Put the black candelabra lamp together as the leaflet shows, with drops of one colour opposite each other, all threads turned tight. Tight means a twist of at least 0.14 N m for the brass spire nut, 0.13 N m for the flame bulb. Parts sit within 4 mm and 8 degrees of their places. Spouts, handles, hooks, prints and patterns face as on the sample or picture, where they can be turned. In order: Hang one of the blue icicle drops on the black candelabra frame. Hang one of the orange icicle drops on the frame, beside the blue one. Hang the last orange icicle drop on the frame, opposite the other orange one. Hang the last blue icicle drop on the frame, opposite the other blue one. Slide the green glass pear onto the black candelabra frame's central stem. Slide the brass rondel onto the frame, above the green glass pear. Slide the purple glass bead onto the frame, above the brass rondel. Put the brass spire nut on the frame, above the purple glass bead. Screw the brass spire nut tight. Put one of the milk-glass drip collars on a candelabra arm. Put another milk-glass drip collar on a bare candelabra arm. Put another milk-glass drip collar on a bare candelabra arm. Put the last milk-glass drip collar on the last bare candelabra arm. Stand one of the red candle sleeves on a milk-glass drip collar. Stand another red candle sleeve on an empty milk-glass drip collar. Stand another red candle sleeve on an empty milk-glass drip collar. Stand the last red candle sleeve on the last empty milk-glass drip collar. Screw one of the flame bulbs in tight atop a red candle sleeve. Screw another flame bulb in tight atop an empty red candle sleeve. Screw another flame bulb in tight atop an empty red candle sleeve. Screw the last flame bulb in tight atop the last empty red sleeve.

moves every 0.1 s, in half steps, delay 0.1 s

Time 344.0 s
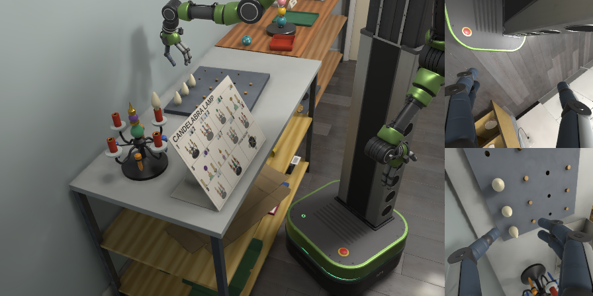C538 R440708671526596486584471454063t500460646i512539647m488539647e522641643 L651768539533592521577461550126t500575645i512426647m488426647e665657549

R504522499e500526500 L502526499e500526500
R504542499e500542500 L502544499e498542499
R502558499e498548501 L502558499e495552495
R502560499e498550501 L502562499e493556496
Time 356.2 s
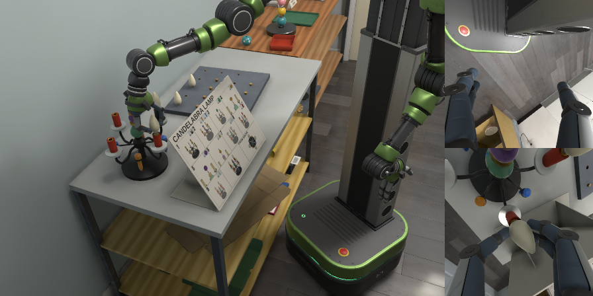C538 R431698536520596521567471569026t500478645i512521646m488521646e505625580 L652786539533592521577461550126t500575645i512426647m488426647e665675549

R501502502500504500500
hold
hold
hold
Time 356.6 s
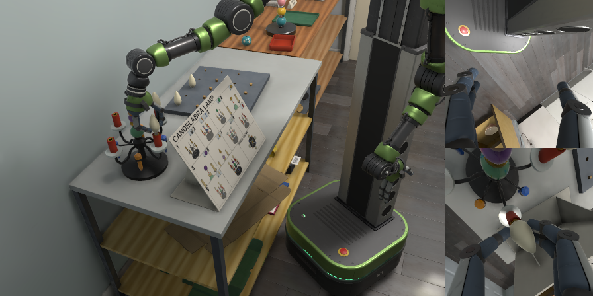C538 R431698535521596520570471565026t500479645i512522646m488521646e505624580 L652786539533592521577461550126t500575645i512426647m488426647e665675549

R502498501
hold
hold
hold
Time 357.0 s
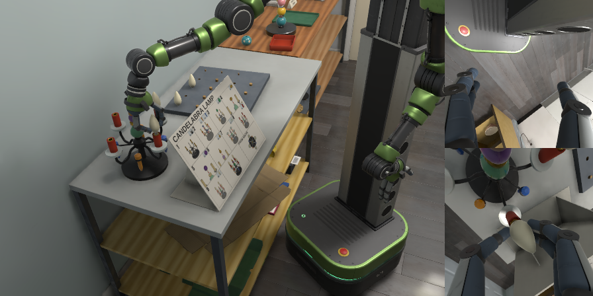C538 R431698535521596520570471565026t500479645i512522646m488521646e505625580 L652786539533592521577461550126t500575645i512426647m488426647e665675549

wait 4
R502500501500498500500t500509497i500491497m500491497
R502502501500492500500t500503499i500497499m500497499
R502502501500474500500t500499500i500501500m500501500
R504500501500448500500t500498500i500502500m500502500
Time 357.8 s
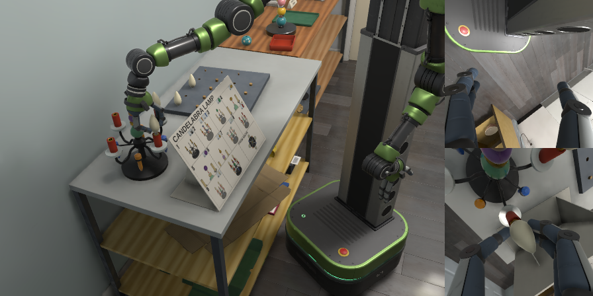C538 R431698535521596520569471566027t500479645i512523646m488522646e505625580 L652786539533592521577461550126t500575645i512426647m488426647e665675549

R507500502500414500500t500496500i500503500m500503500
R509500502500384500500t500495500i500504500m500504500
R511500501500364500500t500494500i500504500m500505500
R511496501498356501500i500502500m500503500
